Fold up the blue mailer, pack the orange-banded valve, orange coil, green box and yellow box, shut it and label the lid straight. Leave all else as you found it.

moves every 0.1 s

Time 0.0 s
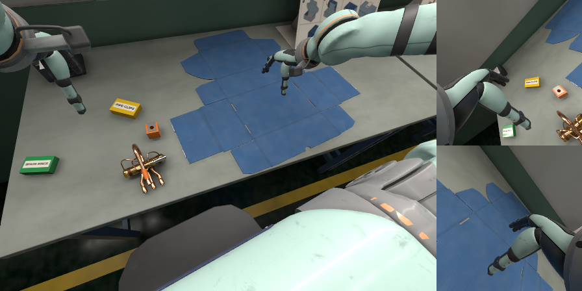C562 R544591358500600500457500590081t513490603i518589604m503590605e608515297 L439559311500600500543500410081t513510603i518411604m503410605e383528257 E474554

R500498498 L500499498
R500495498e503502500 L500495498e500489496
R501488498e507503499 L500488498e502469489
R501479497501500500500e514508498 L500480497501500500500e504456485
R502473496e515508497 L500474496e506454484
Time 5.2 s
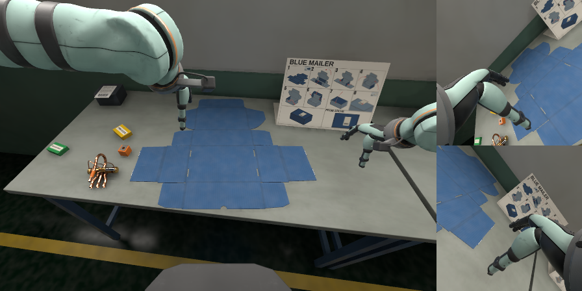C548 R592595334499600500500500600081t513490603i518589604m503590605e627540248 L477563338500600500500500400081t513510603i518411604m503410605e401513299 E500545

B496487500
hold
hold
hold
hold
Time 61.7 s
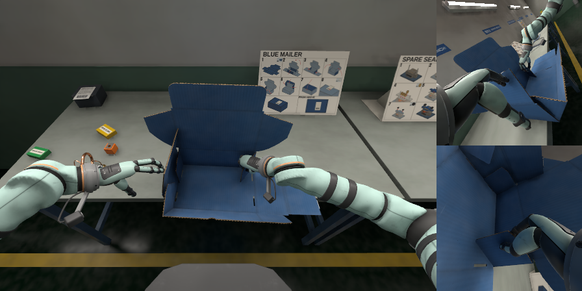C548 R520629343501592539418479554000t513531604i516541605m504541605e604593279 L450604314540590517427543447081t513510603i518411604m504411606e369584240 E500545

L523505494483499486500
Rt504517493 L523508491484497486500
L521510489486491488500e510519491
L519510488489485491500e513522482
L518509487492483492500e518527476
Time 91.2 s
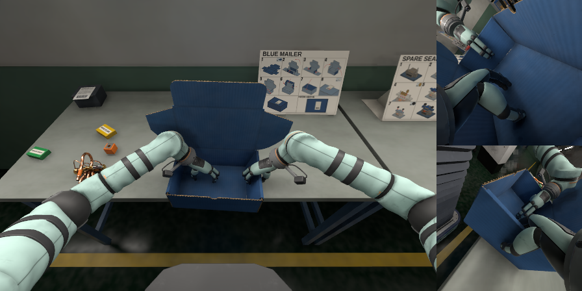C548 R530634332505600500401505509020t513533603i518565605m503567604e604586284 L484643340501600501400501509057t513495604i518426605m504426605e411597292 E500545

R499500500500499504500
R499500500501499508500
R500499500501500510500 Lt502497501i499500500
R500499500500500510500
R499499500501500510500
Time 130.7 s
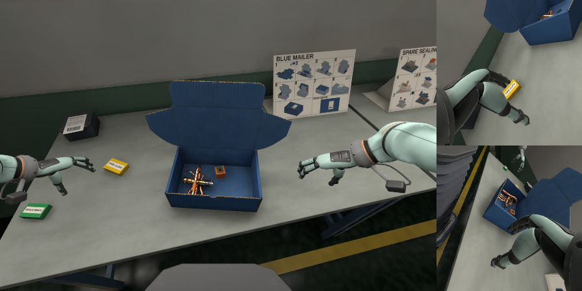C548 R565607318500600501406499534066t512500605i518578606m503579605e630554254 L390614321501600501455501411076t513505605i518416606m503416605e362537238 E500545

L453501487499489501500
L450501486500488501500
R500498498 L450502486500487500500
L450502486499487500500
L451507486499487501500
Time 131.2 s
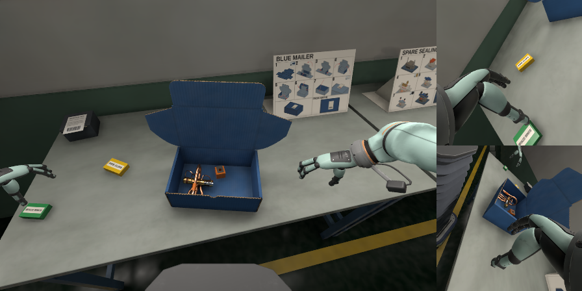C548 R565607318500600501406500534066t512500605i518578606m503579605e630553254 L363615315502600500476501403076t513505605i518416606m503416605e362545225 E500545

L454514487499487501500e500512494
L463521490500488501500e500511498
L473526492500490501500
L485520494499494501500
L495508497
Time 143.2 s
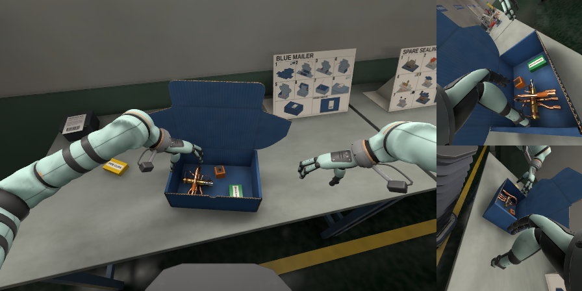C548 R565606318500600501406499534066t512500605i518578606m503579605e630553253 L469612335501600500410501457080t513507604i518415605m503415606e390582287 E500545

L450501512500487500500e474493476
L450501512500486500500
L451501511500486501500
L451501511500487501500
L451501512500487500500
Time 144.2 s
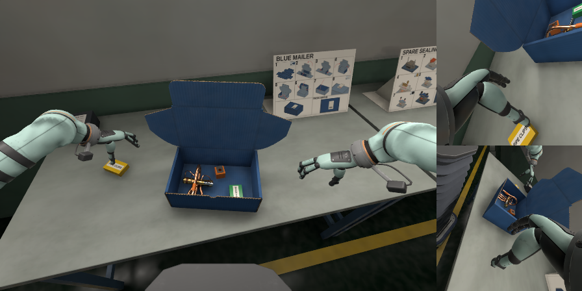C548 R565607318500600501406499534066t512500605i518578606m503579605e630553253 L415615349501600499443500418080t513507604i518415605m503415606e370573265 E500545

L453508511501486501500
L456514511501486501500
L465521509500487500500
L476524505500490500500
L488516502500494501500
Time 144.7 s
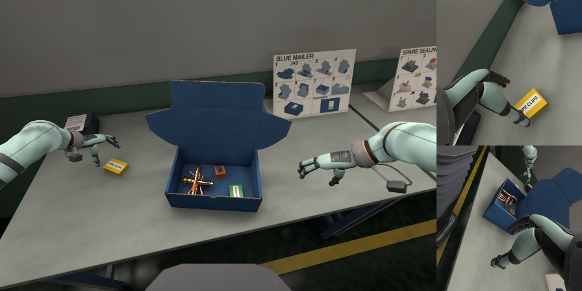C548 R565607318500600501406500534066t512500605i518578606m503579605e630553253 L396625354501600499462500407080t513507604i518415605m503415606e370575262 E500545

L497505500
hold
hold
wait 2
L501499499
hold
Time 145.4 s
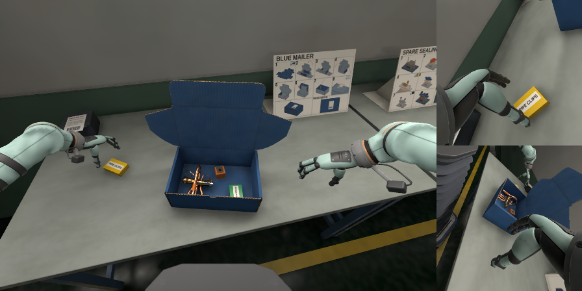C548 R565607318500600501406500534066t512500605i518578606m503579605e630553253 L396626354500600499463500407080t513507604i518415605m503415606e370576262 E500545

hold
hold
L501510499t500495500i500503500m501504500
L502522499501501500500
L501527499501502500500i500503500m500504500
L501528499t500497501m500501500
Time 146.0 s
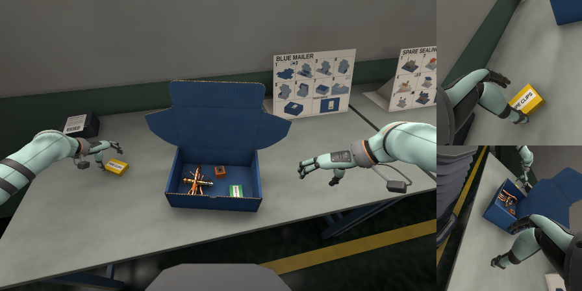C548 R565607318500600501406500534066t512500605i518578606m503579605e630553253 L397634354501600500462500408072t513502604i518418606m504418606e372580262 E500545

L501525498t500489501i500507501m500504500
L500520498t500498500i500499500m500500499
L500511499t500493500i500503501m500502500
Lt500506499i500498499m500499500
hold
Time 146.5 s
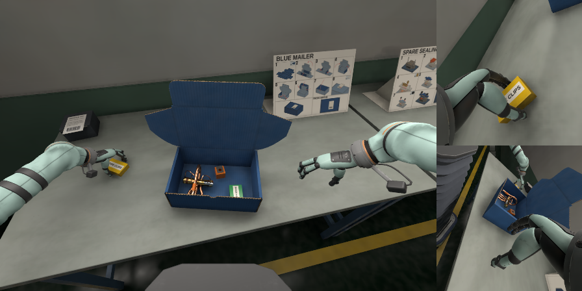C548 R565607318500600501406500534066t512500605i518578606m503579605e630553253 L397643354501600500462500408063t513496605i518421606m503420605e375585262 E500545

hold
hold
Lt500498500i500502500m500503500
Lt500495500i500505500m500505500
hold
Lt500495500i500505500m500505500
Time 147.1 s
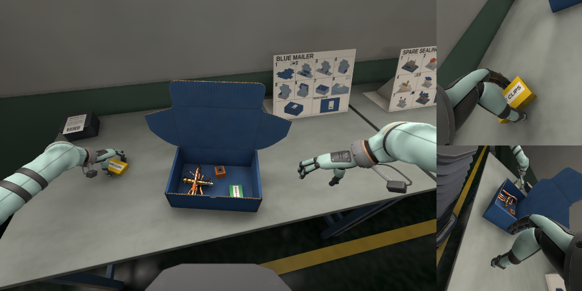C548 R565607318500600501406500534066t512500605i518578606m503579605e630553253 L397643354500600500462500408061t513497605i518424605m504424605e375585262 E500545

Lt500495500i500505500m500505500
Lt500495500i500505500m500505500
Lt500496500i500505500m500505500
Lt500496500i500505500m500505500
Lt500496500i500505500m500505500
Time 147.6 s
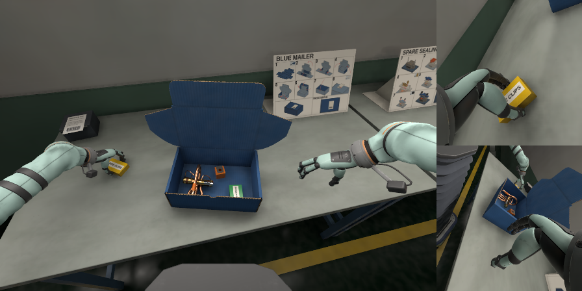C548 R565607318500600501406500534066t512500605i518578606m503579605e630553253 L397643354500600500462500408048t513492605i518431605m504432605e375585262 E500545

Lt500496500i500505500m500505500
Lt500497500i500501500m500501500
Lt500492499i500504499m500501499
Lt500486499i500507499m500503499
Lt500486499i500508499m500504499
L500496499t501485498i500510499m500506499
L500481499
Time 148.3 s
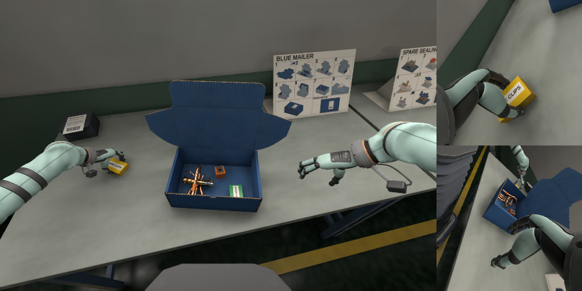C548 R565607318500600501406500534066t512500605i518578606m503579605e630553253 L397642354500600500462500408045t513490605i518432605m504432605e375585262 E500545

L500464499
L501453499m500506499
L503449498499501500500
L511451494499504500500
L522457489500507499500
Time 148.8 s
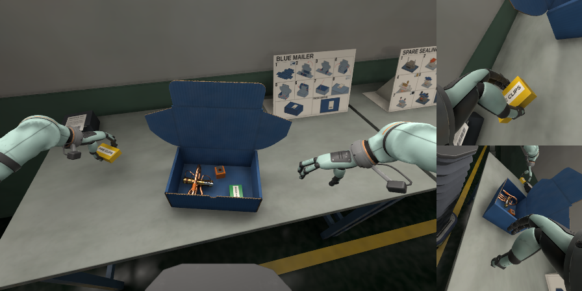C548 R565607318500600501406500534066t512500605i518578606m503579605e630553253 L400617352500600500458500409045t513490604i518433605m504432605e369572262 E500545

L535471483500510499500
L544485479500513499500
L547492478500514500500
L548494478499515500500e504507507
L550495480499515499500
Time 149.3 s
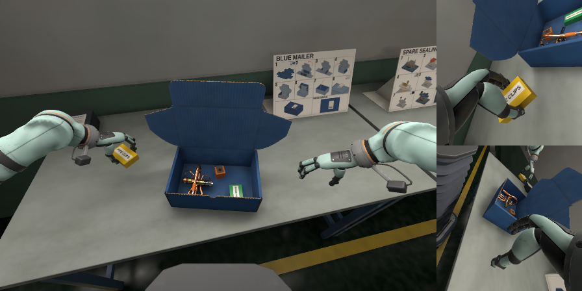C548 R565606318500600501406500534066t512500605i518578606m503579605e630553253 L424611341500600500437500422045t513490604i518433605m504432605e368570263 E500545

L551496484500515499500
L552496490500515499500
L553497495500515499500
L553497499500514499500
L553498502500514499500
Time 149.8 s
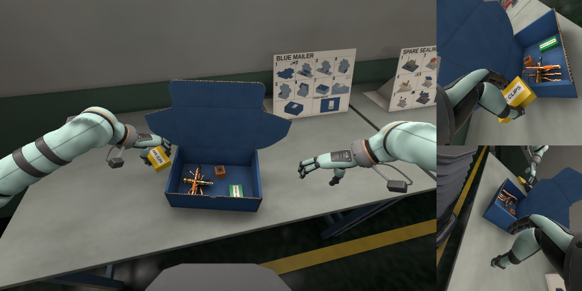C548 R565606318500600501406500534066t512500605i518578606m503579605e630553253 L453610338500600500419500442045t513490604i518433605m504432605e377576276 E500545

L553498503500514500500e534514534
L552498503500514500500
L552498502500514499500
L552498503500514499500
L552497503501514499500
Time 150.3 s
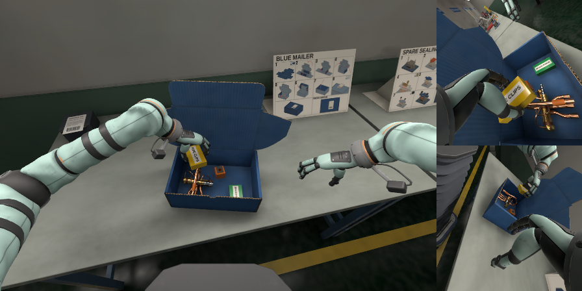C548 R565607318500600501406500534066t512500605i518578606m503579605e630553253 L482610341500600499406500466045t513490604i518433605m504432605e397581294 E500545

L551498503501514499500
L551498503501514500500
L551499503501514500500
L549502503500513499500e549503513
L543509503501512499500
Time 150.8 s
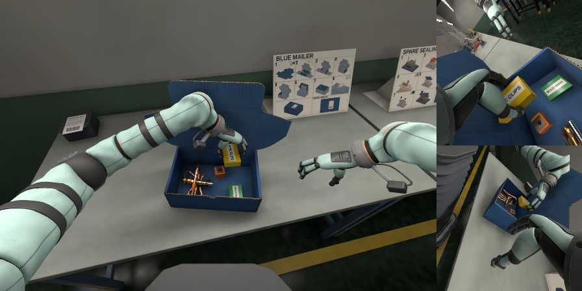C548 R565607318500600501406500534066t512500605i518578606m503579605e629553253 L509611343500600499400500492045t513490604i518433605m504432605e423580305 E500545

L527523501501507499500
L509535500
L500542499501500499500
L498542499
L498537499
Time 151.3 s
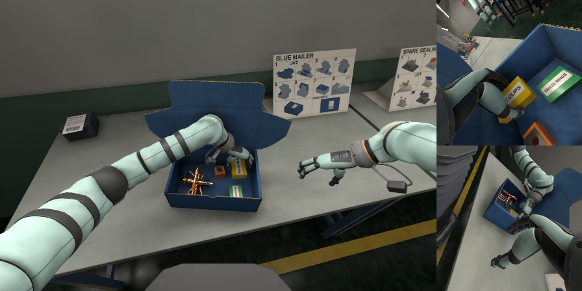C548 R565606318500600501406500534066t512500605i518578606m503579605e630553253 L515631343500600500400500497045t513490604i518433605m504432605e432589302 E500545

L499530499
L499522499
L499515499
L498507499
hold
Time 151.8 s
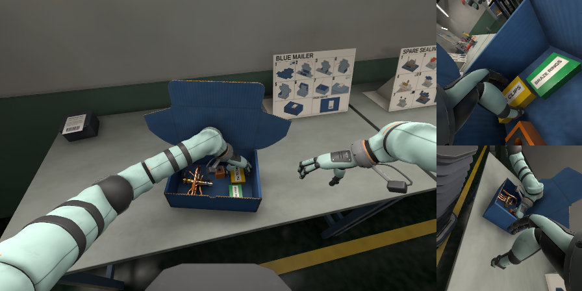C548 R565606318500600501406499534066t512500605i518578606m503579605e629553253 L514641343500600500400500496045t513490604i518433605m504432605e434594299 E500545

L499499499
hold
hold
Re499517499
Re497535497
Re494543497
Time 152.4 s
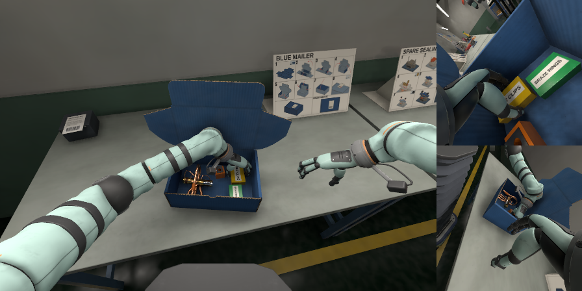C548 R565606318499600501406499534066t512500605i518578606m503579605e629560252 L515641343500600500400500496045t513490604i518433605m504432605e435594299 E500545

Re491545498
Re487546500
Re483546502
Re482539503
hold
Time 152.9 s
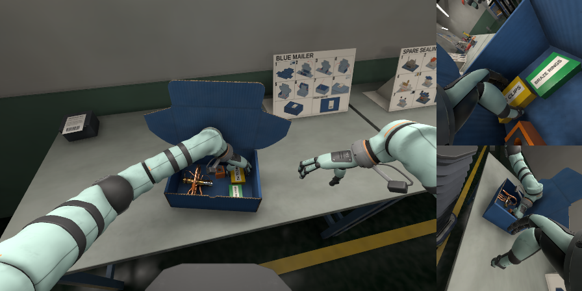C548 R565606318499600501406499534066t512500605i518578606m503579605e622584251 L515641343500600500400500496045t513490604i518433605m504432605e434594299 E500545

hold
hold
R490486506500498501500t500496500i500504500m500504500 Lt501490499i499507499m500504499
R481474514500496503500t500493500i500507500m500506500e495493529 L499497499t500497500i500502500m500501500
R477467518501495503500m500506500e492491536 L498494500t500501500i500499500m500499500
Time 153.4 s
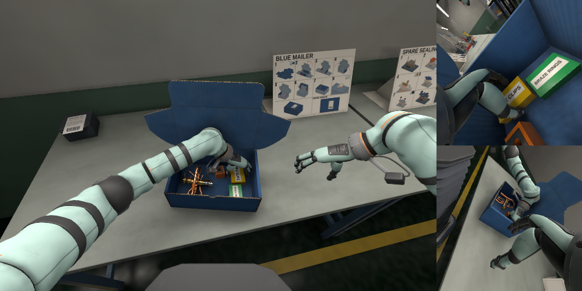C548 R561601321497600500405497531073t512497605i518582606m503582605e620583258 L515641343500600500400500496046t513491604i517433605m504432605e434594299 E500545

R475464519501495504500 L498489499t500501500i500498500m500498500
R474463519501495504500 L499476499t500502500i500498500m500498500
R474463519501495504500 L500463499t500502500i500497500m500497500
R474464520502494504500 L500454498t500506500i500494500m500494500
R475466521502492504500 L498450498t500510500i500489500m500489500
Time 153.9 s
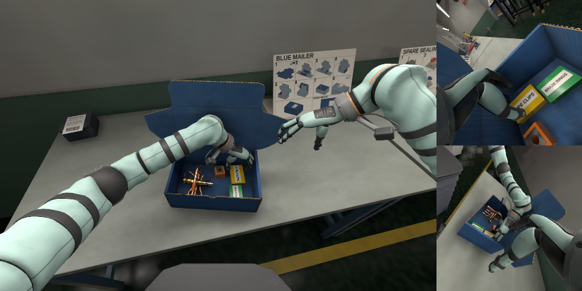C548 R548582332491600501403491521079t512493604i518585606m503585605e614574278 L515626343500600501400500496053t513494604i518428605m503428605e432588303 E500545

R477472525503487504500 L491451498t500513500i500489501m500486500
R480481529504483503500e469493537 L483455497499500499500m500490500
R485491529505480502500e468496532 L469465496499499498500i500495500
R490498527505479501500e470494527 L456475494500499498500t500501500
R492502524506480500500 L451479493500499498500
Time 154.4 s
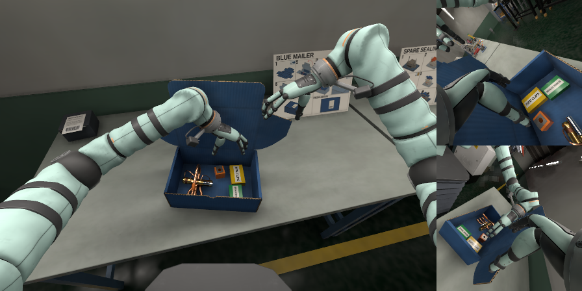C548 R539574347485599503402485488079t512493604i518585606m503585605e599568296 L502605341503600501400503495079t513507604i518416606m503415605e417579304 E500545

R494503521505482500500 L450480492499498498500
R497501512503489500500 L451480493499498498500
R499500503502496499500 L452481493499499498500
L452481493499499498500
L451481493500499498500e466491478
